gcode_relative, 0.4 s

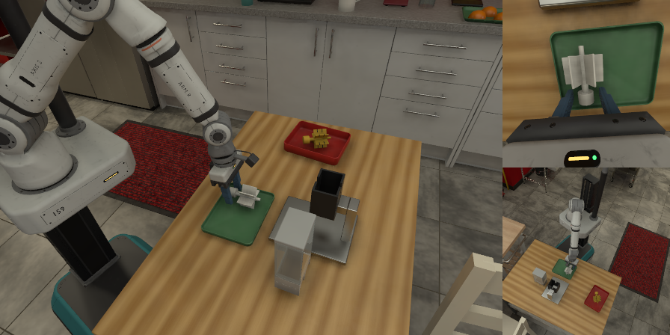R 453 310 30, 10 2 -100, 26 -96 0, 48. Camera 918 -139 707, -49 56 -67, 78 62 -5

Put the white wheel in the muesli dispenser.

G91 G1 X0.3 Y0.0 Z-3.3 A0.2 B0.2 C0.0 S48.4
